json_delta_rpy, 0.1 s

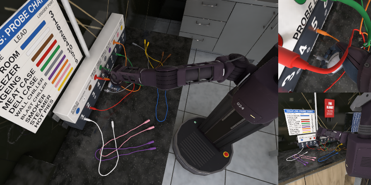R 532 -550 52, 73 2 -68, -61 -43 -67, 2, tips 15 28 91, 16 47 92, 6 38 53, -9 36 47, -18 35 43. Base. Camera 658 -30 903, -27 -41 -87, -80 59 -3

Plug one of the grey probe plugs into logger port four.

{"arm": {"position": {"x": 0.6, "y": -3.8, "z": -0.2}, "rotation": {"roll": -0.2, "pitch": -0.2, "yaw": -2.0}, "grip": 0.00}}
